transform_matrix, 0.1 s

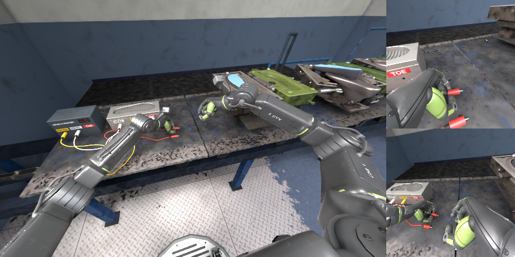R 554 -181 122, 5 67 -74, 98 -18 -9, 9, tips 17 30 106, 18 65 108, 6 43 74, -10 40 66, -21 40 59. L 633 -72 -2, -2 -56 -83, -100 5 -1, 3, tips 17 -33 106, 19 -58 108, 6 -44 74, -10 -40 66, -21 -39 59. Base. Camera 114 -35 473, 71 -19 -68, -27 -96 -1
right matrix: 0.191 0.980 0.051 0.554 0.725 -0.175 0.666 -0.181 0.662 -0.090 -0.744 0.122; gripper: 0.009; thumb: 0.017 0.030 0.106; index: 0.018 0.065 0.108; middle: 0.006 0.043 0.074; ring: -0.010 0.040 0.066; little: -0.021 0.040 0.059
left matrix: -0.050 -0.999 -0.022 0.633 -0.828 0.054 -0.558 -0.072 0.558 -0.009 -0.830 -0.002; gripper: 0.003; thumb: 0.017 -0.033 0.106; index: 0.019 -0.058 0.108; middle: 0.006 -0.044 0.074; ring: -0.010 -0.040 0.066; little: -0.021 -0.039 0.059
base: 0.000 0.000 0.000

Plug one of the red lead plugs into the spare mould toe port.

right matrix: 0.191 0.980 0.050 0.554 0.726 -0.176 0.665 -0.181 0.661 -0.091 -0.745 0.122; thumb: 0.017 0.029 0.106
left matrix: -0.047 -0.999 -0.025 0.632 -0.826 0.053 -0.561 -0.073 0.562 -0.006 -0.827 -0.003; gripper: 0.000; thumb: 0.018 -0.044 0.101; index: 0.020 -0.047 0.102; middle: 0.006 -0.044 0.071; ring: -0.010 -0.040 0.063; little: -0.020 -0.039 0.057
